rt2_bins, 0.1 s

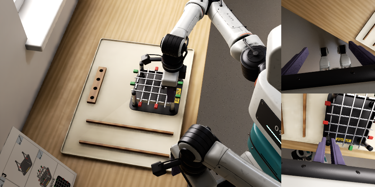R 272 -374 96, 0 0 -100, -61 -79 0, 15. L 441 24 263, 0 0 -100, 0 -100 0, 128. Camera 704 362 1260, -24 -55 -80, -90 44 -4

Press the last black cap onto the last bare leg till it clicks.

0 128 128 128 128 128 128 255 128 128 128 128 128 128 0
